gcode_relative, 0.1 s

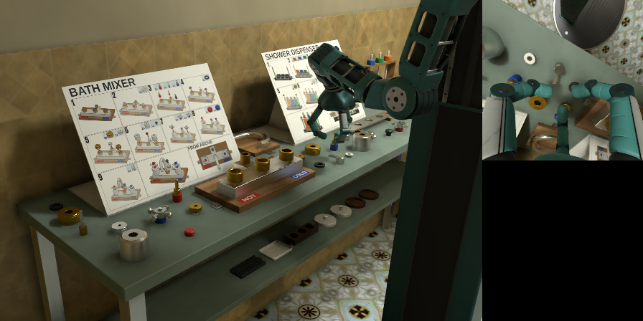R -53 -323 69, 1 0 -100, 100 -4 1, 33, tips 0 -25 136, 21 12 136, -21 12 136. Base. Camera 1042 366 526, -67 -64 -38, -69 72 1

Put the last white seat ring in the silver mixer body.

G91 G1 X-19.6 Y2.8 Z-9.0 A-0.4 B-0.2 C-4.4 S33.0
